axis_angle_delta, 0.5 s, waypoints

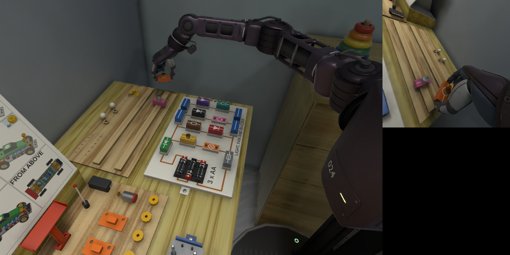R 538 -460 102, 0 0 -100, 96 30 0, 26, tips 12 12 104, 12 66 105, 5 36 57, -8 34 51, -17 33 46. Base. Camera 375 265 568, 6 -71 -70, -100 -10 2

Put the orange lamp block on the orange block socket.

position: 0.4 1.7 2.1; rotation: 0.01 0.00 -1.00 6.0; gripper: 1.2; thumb: 0.0 1.3 -0.2; index: 0.1 -1.2 -0.2; middle: 0.0 0.1 -0.3; ring: 0.0 0.1 -0.4; little: 0.0 0.1 -0.3
base: 0.0 0.0 0.0
